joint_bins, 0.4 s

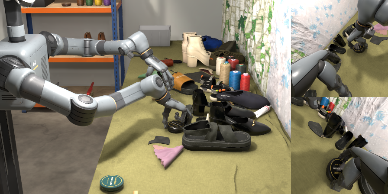R joints 64 28 -68 81 40 -62 54, 677 30 767, 0 -1 -100, 96 29 0, 72, tips 17 3 123, 28 91 125, 6 91 124, -14 43 56. L joints 39 65 -33 118 59 -71 33, 595 204 877, -1 0 -100, -94 34 1, 96, tips 17 13 122, 29 -106 123, 6 -107 125, -13 -40 66. Torso joints 516. Camera 657 -1593 1538, -6 93 -37, 100 6 -2

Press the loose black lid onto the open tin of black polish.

128 128 128 130 127 126 130 152 128 128 128 128 128 128 128 128 128 128 128 128 128 128 128 129 128 128 128 255 128 128 128 128 128 128 128 128 128 128 128 128 128
